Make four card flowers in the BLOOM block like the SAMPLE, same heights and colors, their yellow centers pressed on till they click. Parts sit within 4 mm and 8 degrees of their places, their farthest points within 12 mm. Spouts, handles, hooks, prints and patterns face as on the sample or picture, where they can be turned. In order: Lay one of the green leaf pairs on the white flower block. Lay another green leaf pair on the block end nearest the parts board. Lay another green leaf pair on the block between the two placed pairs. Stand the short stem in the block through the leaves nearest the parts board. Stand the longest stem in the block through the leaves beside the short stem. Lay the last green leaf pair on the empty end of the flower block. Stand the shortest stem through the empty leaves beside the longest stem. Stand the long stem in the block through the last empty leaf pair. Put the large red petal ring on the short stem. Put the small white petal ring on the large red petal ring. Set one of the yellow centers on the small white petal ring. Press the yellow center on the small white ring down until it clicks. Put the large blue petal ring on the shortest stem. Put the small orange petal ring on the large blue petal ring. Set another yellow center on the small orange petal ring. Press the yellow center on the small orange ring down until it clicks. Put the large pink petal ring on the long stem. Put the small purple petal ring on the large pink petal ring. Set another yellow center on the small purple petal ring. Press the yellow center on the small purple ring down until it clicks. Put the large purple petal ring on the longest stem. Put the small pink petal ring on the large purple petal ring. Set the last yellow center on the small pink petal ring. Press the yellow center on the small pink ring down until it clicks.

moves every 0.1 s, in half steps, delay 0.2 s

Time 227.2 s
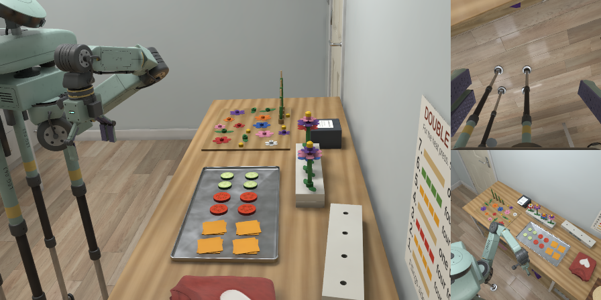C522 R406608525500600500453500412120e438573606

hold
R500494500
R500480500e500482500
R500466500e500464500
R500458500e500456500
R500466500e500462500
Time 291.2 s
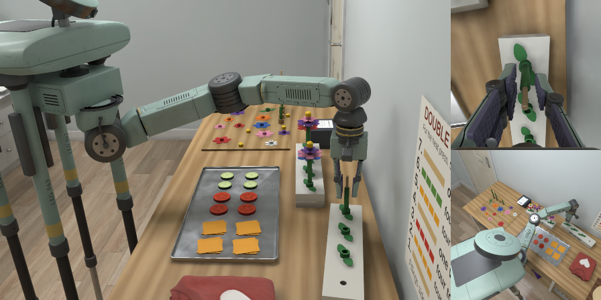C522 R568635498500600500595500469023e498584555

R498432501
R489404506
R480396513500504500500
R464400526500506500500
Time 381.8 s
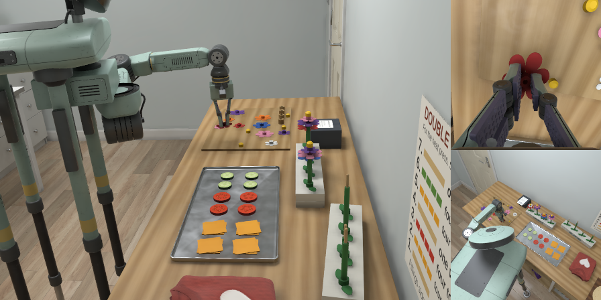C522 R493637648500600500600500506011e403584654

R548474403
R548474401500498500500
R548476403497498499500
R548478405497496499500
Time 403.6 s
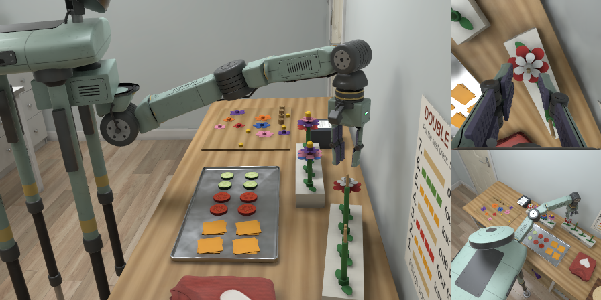C522 R567611500500600500577500437031e503576558

R459480595
R454504600501496502500
R454518603
R453522601499496503500
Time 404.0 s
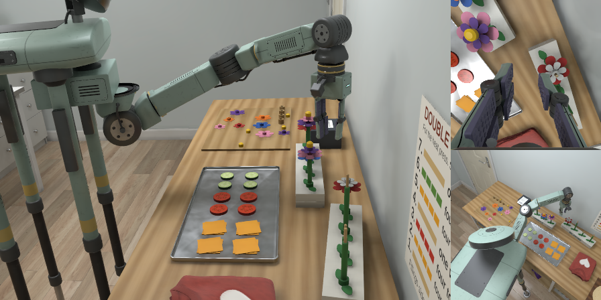C522 R558602520501600500579499439031e499569583

R453524601
R454526603499498503500
R454524603501496502500
R451524602
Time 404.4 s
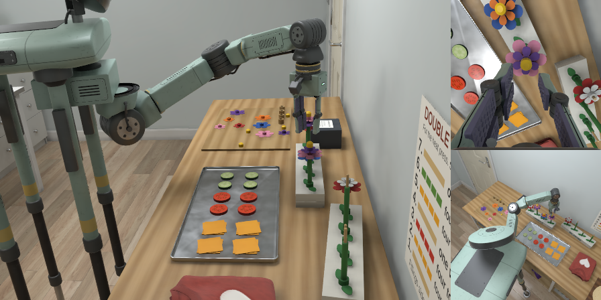C522 R548607542501600500580499440031e491571608

R451524602501496502500
R454524603
R460524602499498503500
R464524604499496503500
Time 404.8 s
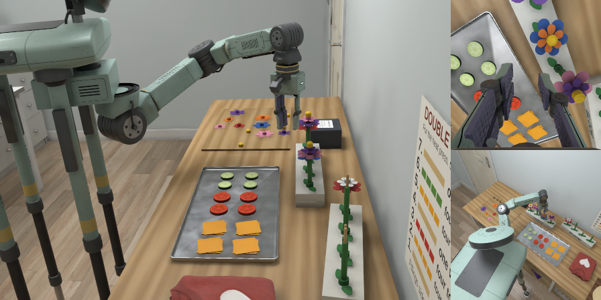C522 R539611561501600500582499442031e482573623

R473526608e432520562
R481524611501496502500e423496551
R492524611e431494540
R502522608501498502500e449510532
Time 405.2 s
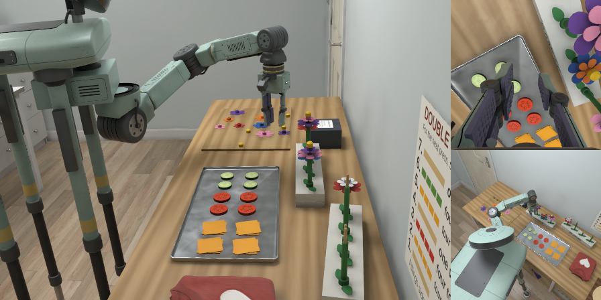C522 R532616586500600500583499445031e463577641

R514524609500496500500
R521524609
R524522607502496499500
R526522606
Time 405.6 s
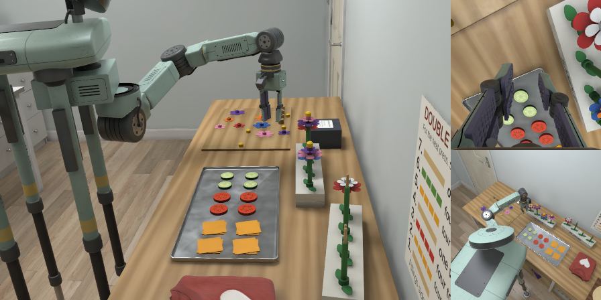C522 R534621609500600499584500446031e454581647

R527522608502496499500
R526522606
R525522605500496500500
R527522608
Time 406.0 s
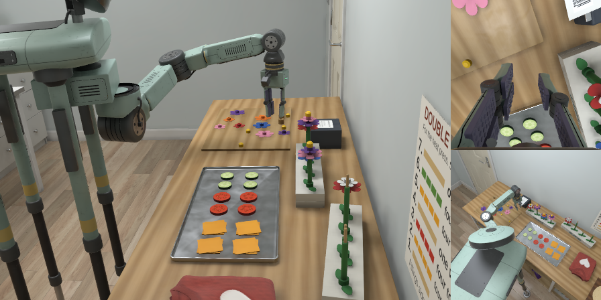C522 R539626632500600499586500448031e452585648

R528522605502496499500
R528524605
R527530604504498498500
R527538599502496499500
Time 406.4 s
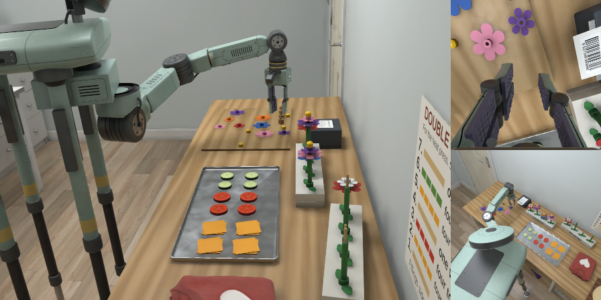C522 R544630653500600499587500450031e455587648

R524556590
R520568571
R513568545
R508554519
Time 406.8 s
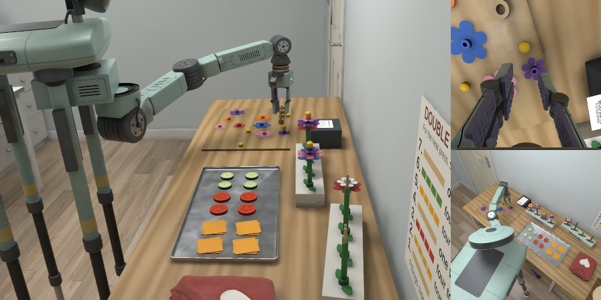C522 R549642675500600498588500452031e466593643

R505530504
hold
R504500498502498499500
hold
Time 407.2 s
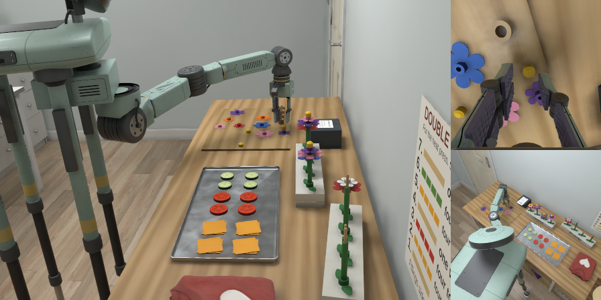C522 R550649677500600499588500452031e467597643

R500500500
hold
R500502500
R504516498
R505530497
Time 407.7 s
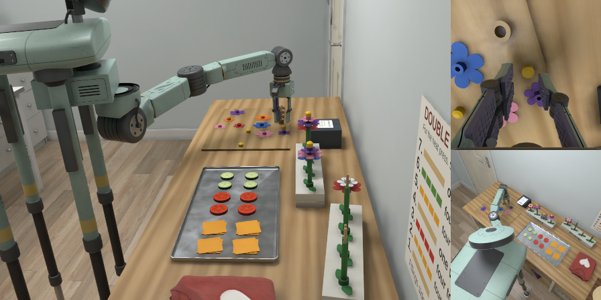C522 R550649677500600500588500453031e467597643

R504532500
R503524501
R500514500
hold
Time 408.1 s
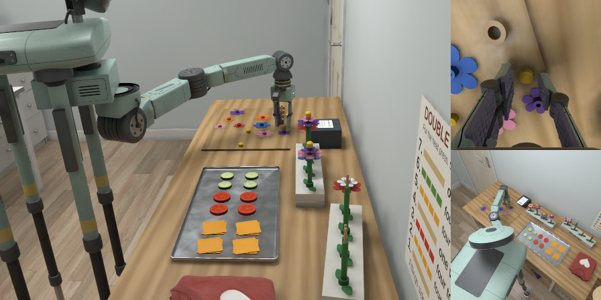C522 R551655677500600500588500453031e467600643

R500502500
R500500500500500500478
hold
hold
